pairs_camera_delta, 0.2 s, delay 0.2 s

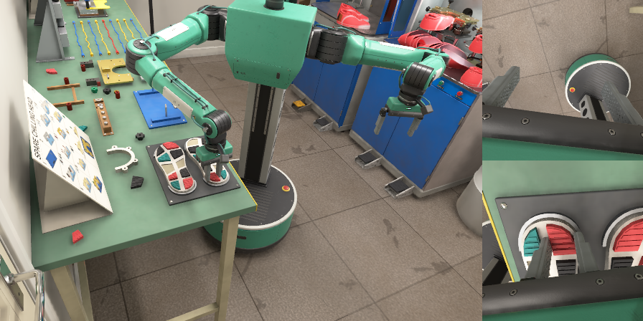R -95 49 1194, -10 77 64, -85 27 -45, 30. L 530 -101 1222, -9 77 64, -100 -5 -8, 110. Base. Camera 1700, 9 -77 -63

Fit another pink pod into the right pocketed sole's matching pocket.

R: position x=+0 y=+1 z=+0 grip=+15 | L: position x=+0 y=+0 z=+0 | base forward=+0 left=+0 turn_left=+0.0
